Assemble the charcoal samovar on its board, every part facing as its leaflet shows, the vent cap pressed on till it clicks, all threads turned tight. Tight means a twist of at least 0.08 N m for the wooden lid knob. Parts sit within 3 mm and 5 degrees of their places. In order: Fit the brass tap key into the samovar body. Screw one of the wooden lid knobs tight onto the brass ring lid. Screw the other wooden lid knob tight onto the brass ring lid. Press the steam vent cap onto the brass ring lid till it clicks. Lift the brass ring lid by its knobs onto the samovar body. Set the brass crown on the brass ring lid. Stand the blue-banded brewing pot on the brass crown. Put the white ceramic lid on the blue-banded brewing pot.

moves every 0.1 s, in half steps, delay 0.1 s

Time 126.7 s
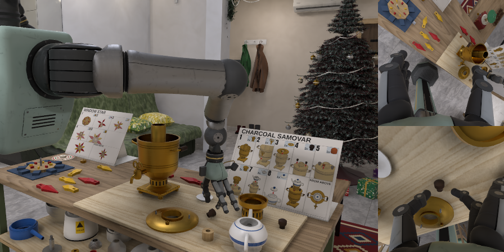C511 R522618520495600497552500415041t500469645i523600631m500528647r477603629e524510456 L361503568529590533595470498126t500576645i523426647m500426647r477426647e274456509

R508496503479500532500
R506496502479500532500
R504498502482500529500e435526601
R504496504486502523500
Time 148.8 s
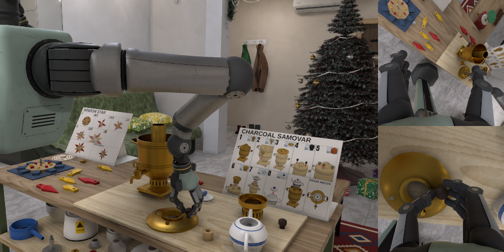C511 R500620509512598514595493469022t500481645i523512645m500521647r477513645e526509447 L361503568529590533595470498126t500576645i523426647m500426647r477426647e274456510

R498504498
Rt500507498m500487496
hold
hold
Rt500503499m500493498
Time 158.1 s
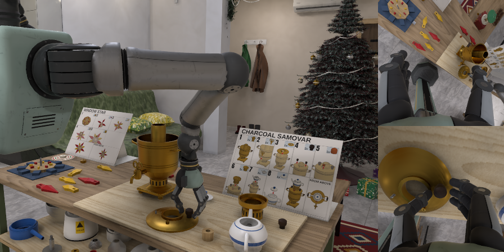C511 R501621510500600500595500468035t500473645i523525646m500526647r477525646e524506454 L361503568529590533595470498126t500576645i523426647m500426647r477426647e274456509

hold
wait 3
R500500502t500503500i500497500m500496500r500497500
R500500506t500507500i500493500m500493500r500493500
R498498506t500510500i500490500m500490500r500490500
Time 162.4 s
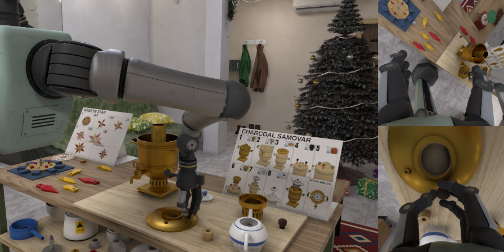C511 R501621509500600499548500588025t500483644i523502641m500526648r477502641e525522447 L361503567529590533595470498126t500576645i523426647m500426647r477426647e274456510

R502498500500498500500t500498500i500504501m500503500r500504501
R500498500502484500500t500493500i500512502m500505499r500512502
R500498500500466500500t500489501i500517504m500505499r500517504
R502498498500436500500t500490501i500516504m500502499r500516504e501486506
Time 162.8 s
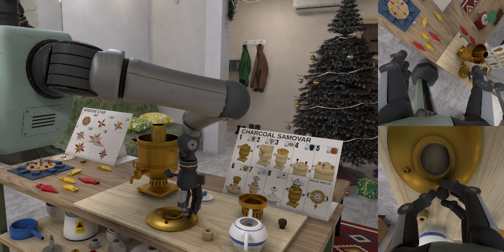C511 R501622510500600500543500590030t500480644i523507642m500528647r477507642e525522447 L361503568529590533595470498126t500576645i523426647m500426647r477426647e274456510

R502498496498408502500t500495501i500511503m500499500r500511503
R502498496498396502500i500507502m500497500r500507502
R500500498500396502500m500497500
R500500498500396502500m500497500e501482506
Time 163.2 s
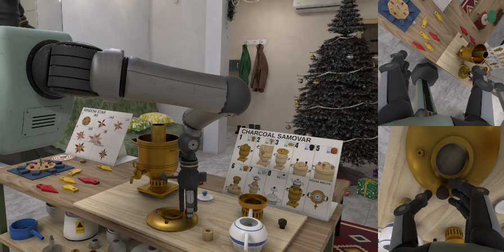C511 R501621510500600500474500597038t500472645i523524646m500528647r477524646e525519448 L361503568529590533595470498126t500576645i523426647m500426647r477426647e274456509

R502498498498396502500
R502496500498396500500
R502498500500396500500
R500500498500394502500e499482510
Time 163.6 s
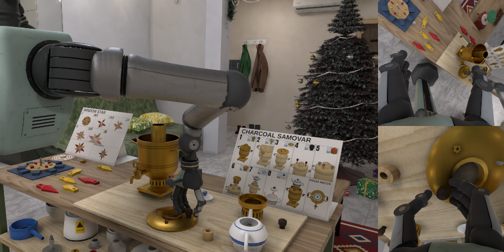C511 R502621510500600500413501550036t500472645i523525647m500526647r477525647e525516449 L361503568529590533595470498126t500576645i523426647m500426647r477426647e274456509

R500498498498394502500
R500498500498396502500
R500498500498396502500
R500498500500396500500
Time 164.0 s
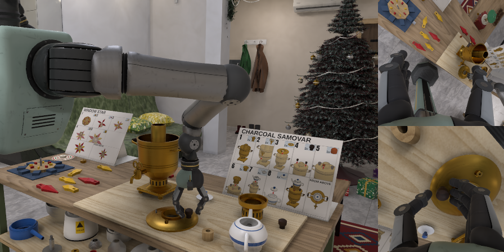C511 R502622510500600499404500474036t500472645i523525647m500526647r477525647e525512452 L361503568529590533595470498126t500576645i523426647m500426647r477426647e274456509

R500498502500394500500e497480516
R500498500498394502500
R498498500498396502500
R498500498500396502500
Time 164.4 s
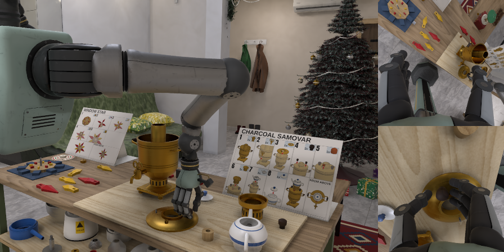C511 R502621511500600500443500418036t500472645i523525647m500526647r477525647e525509454 L361503568529590533595470498126t500576645i523426647m500426647r477426647e274456509

R498498498500396502500
R498498498498396502500e498496506 Le502498504
R498498500498394500500
R498500500500396500500e500500504 Le502498502
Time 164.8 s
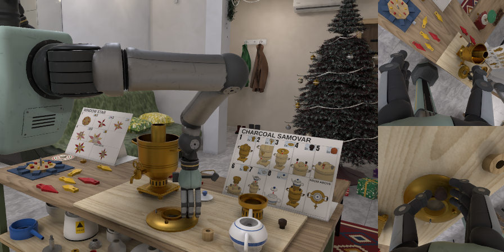C511 R501621511500600499518499402036t500472645i523525647m500526647r477525647e524507455 L361503568529590533595470498126t500576645i523426647m500426647r477426647e274456510

R496498498500396502500
R496498496498396502500e500500500 Le502498500
R498498498498402502500e500510496 Le502498502
R500500496500438500500
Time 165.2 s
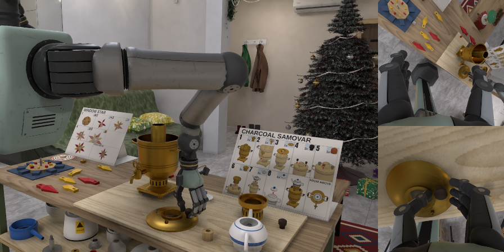C511 R501621511500600500587500451036t500472645i523525647m500526647r477525647e524507455 L360503568529590533595470498126t500576645i523426647m500426647r477426647e274456509

R500498498500478500500
hold
hold
hold
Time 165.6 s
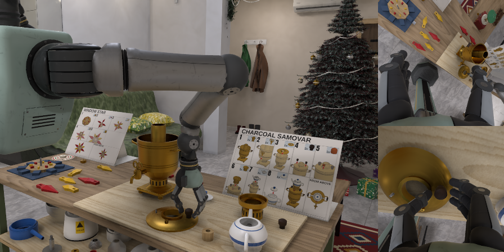C511 R501621511500600500595500468036t500472645i523525647m500526647r477525647e524507455 L361503568529590533595470498126t500576645i523426647m500426647r477426647e274456510

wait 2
R498500498t500503500i500496500m500496500r500497500
R496500498t500507500i500493500m500493500r500493500
Rt500510500i500490500m500490500r500490500
R496498500t500512500i500490500m500489500r500489500
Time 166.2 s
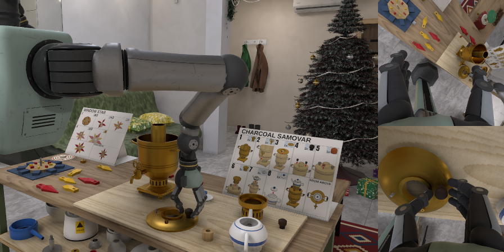C511 R500622511500600500595500468028t500476645i523521647m500522647r477521647e524507455 L361503568529590533595470498126t500576645i523426647m500426647r477426647e274456510

R496498500t500505498i500498499m500497499r500498499
R494498500t500513494i500496497m500491496r500496497
R494500500t500522488i500492495m500484493r500492495
R496500500500502500500t500522488i500490496m500482493r500491496
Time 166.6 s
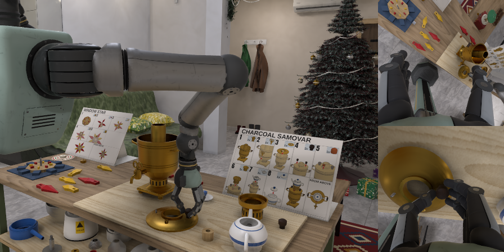C511 R500622511500600499595500468021t500484643i523512644m500523647r477512644e524507456 L361503568529590533595470498126t500576645i523426647m500426647r477426647e274456510

R498498500502514500500t500523489i500490497m500477492r500490497
R500496502502534500500t500521490m500475492r500494499
R502496502502564500500m500474491
R504498504502590500500i500498500m500472491r500498500
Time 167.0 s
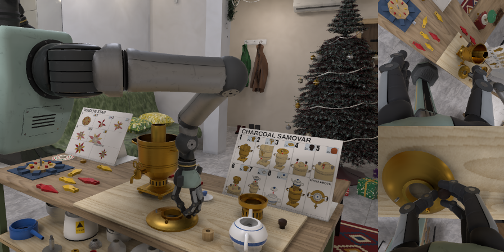C511 R499622511500600500583500444020t500486643i523503641m500525648r477503642e524509455 L361503568529590533595470498126t500576645i523426647m500426647r477426647e274456510

R504498502502602498500t500520490i500498500m500471490r500498500
R504496502502606498500
R504498500502606500500e500516494
R506498500502604500500
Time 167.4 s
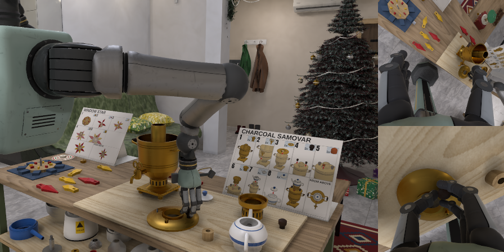C511 R501622512500600499519499402020t500487643i523501641m500525648r477502642e524513454 L361503568529590533595470498126t500576645i523426647m500426647r477426647e274456510

R506498499502604498500
R504498496504606498500
R504498494504604498500e503510486
R504498494502606498500
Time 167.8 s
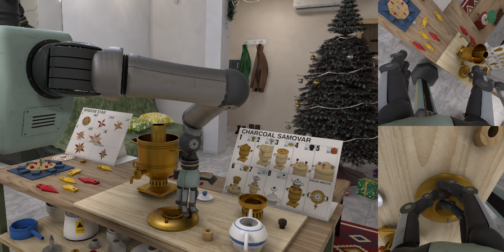C511 R502622512500600500444500417020t500487643i523501641m500525648r477501641e525516451 L361503568529590533595470498126t500576645i523426647m500426647r477426647e274456510

R502498494502606498500i500499500m500470489r500499499
R501500492502604498500
R501500492502604498500
R499498492502604498500
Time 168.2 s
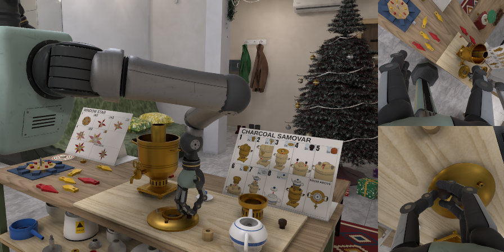C511 R503622511499600500402499481020t500486643i523500641m500524648r477501641e525520448 L361503568529590533595470498126t500576645i523426647m500426647r477426647e274456510

R497498492502606496500e501508492
R497500492500606496500
R497500494500604498500e500500498
R495498494502604498500e500496500
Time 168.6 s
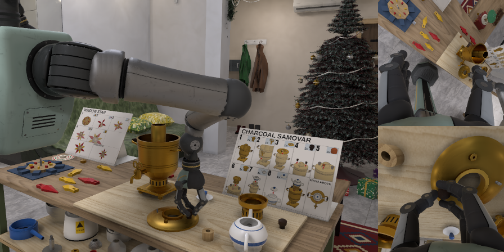C511 R503622509499600500417500557020t500486643i523500641m500524647r477501641e525521446 L361503567529590533595470498126t500576645i523426647m500426647r477426647e274456510

R492498495500606496500
R492500495500606498500e498508504
R492498497500604498500e499496508
R494498498500604498500e499496508
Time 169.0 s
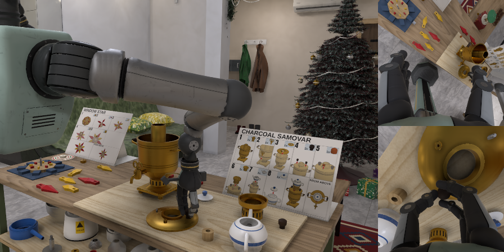C511 R501622509500600500473500596020t500486643i523500641m500524647r477501641e525522446 L361503567529590533595470498126t500576645i523426647m500426647r477426647e274456510

R494498500500606498500
R492500499500598498500t500516493m500479493e498506506
R496498502500562498500t500505498m500492498e497500512
R500498504t500499500m500500501
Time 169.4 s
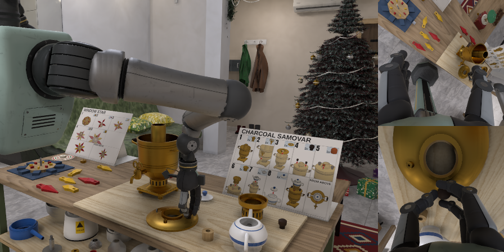C511 R500622509500600500543500590021t500486643i523500641m500524648r477501641e525522446 L361503567529590533595470498126t500576645i523426647m500426647r477426647e274456510

R502498504i500501500m500501500r500501500
R502498504t500500499i500502500r500502500
Rt500500499m500501499
R502498502500498500500t500498499i500504500m500503499r500504500
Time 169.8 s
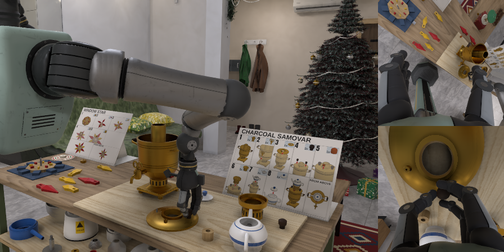C511 R501622510500600500547500588025t500483644i523501641m500526648r477502641e525522447 L361503568529590533595470498126t500576645i523426647m500426647r477426647e274456510

R502498500500486500500t500493500i500512503m500506500r500512503
R500498500500466500500t500489501i500519505m500506500r500518505
R500500498498434502500t500489501i500518505m500503500r500518505
R500500496498408502500t500495501i500513503m500500499r500513503e501484506
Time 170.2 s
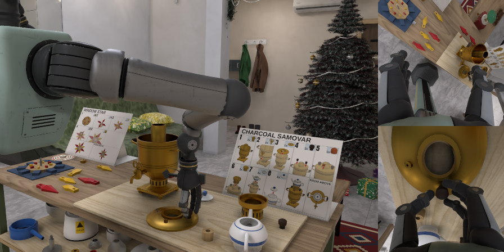C511 R501622510500600500521500598039t500474644i523517645m500531647r477518645e525521448 L361503568529590533595470498126t500576645i523426647m500426647r477426647e274456510

R502498496500398502500i500508501m500498499
R502498498500396502500m500497499
R502500498498396500500t500501500m500497500r500502501
R502498500498394500500m500497500e499482514
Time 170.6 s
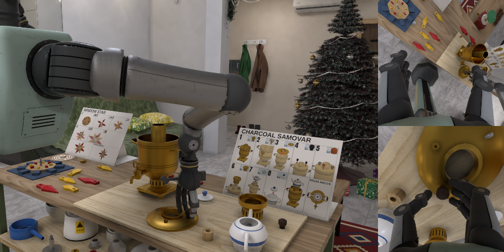C511 R501622510500600500455500590039t500472645i523525646m500529646r477524646e525519448 L361503568529590533595470498126t500576645i523426647m500426647r477426647e274456510

R502498502500394502500m500497500
R500498500498394502500
R500500498498396502500e499484510
R500498500498394502500
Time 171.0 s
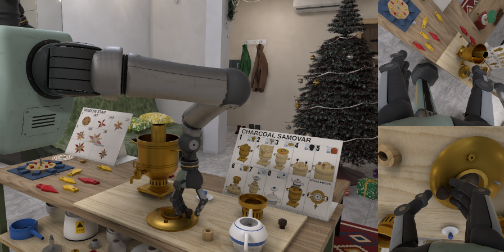C511 R501622510500600500405500531036t500473645i523525646m500526646r477525647e525515450 L361503568529590533595470498126t500576645i523426647m500426647r477426647e274456510

R500498500500394502500
R500498500500394502500e499482510
R500498500500394500500
R498498500500394500500
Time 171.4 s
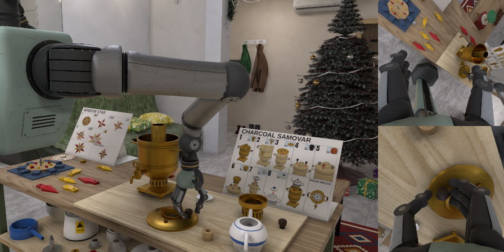C511 R502622511500600500411500454035t500473645i523525646m500526646r477525647e525512452 L361503568529590533595470498126t500576645i523426647m500426647r477426647e274456510

R498498500498396502500e495480518
R498498500498394502500 Le500496504
R498500500500396500500
R496500496498396500500e500498504 Le504502500
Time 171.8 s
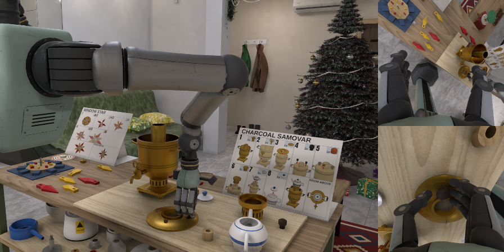C511 R501622511500600500481500402035t500473645i523525646m500526646r477525647e524507455 L360504568529590532595470498126t500576645i523426647m500426647r477426647e274456510

R498496498498396502500
R498500496498394502500e498502504
R498498498500394502500
R496498498500394502500e500496504
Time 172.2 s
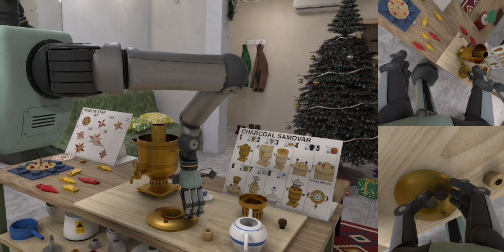C511 R501622511500600500548499412035t500473645i523525646m500526646r477525647e524507456 L361503568529590533595470498126t500576645i523426647m500426647r477426647e274456510

R496498498498394502500e500506498 Le504498502
R498498496498404500500
R500500496500438500500
R500500498
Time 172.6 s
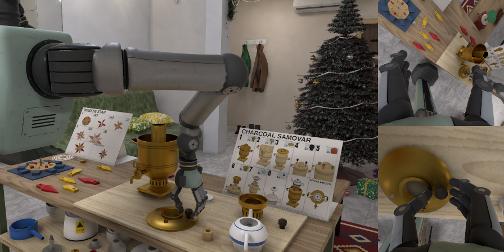C511 R500622510501600500595499469035t500473645i523525646m500526646r477525647e524506455 L361503568529590533595470498126t500576645i523426647m500426647r477426647e274456510

hold
R500498498500500500500
R500498498
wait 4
R498498498t500503500i500497500m500497500r500496500
R498496498t500507500i500493500m500494500r500492500
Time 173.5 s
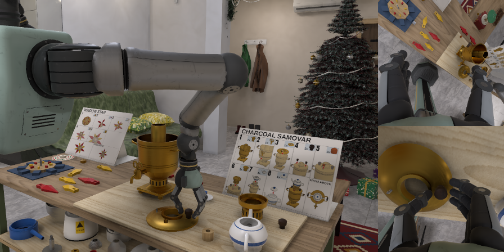C511 R501622511500600500595500470035t500473645i523525646m500526646r477525647e524506455 L361503568529590533595470498126t500576645i523426647m500426647r477426647e274456510

R498496500t500510500i500490500m500491500r500489500
R496498500t500511500i500489500m500489500r500494499
Rt500505500i500495500m500501500r500494499
R494500500t500499500i500495500m500501499r500496500
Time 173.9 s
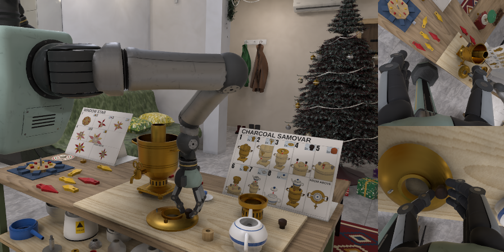C511 R500621511500600500595499470023t500480645i523515647m500521648r477516647e524506456 L361503568529590533595470498126t500576645i523426647m500426647r477426647e274456510

Rt500510496i500497498m500491497r500495498
R496500500500502500500t500521490i500491496m500484495r500490496
R496498500500514500500t500528485i500488494m500480493r500487494
R498498502502534500500t500525487m500479493r500490496
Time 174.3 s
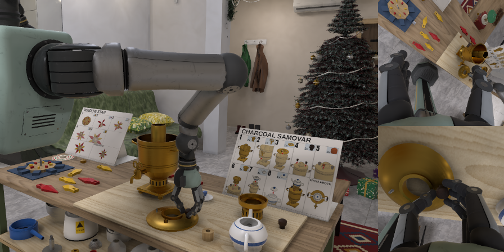C511 R499622511500600499595499468021t500485644i523509644m500523647r477508644e524507456 L361503568529590533595470498126t500576645i523426647m500426647r477426647e274456510

R502498502502566500500i500494498m500476493
R504498502502592500500t500516493i500500501m500476493r500500501
R504498502502604498500t500509496i500505502m500478494r500504502
R504498500502608498500t500506498i500506503m500479495r500506503
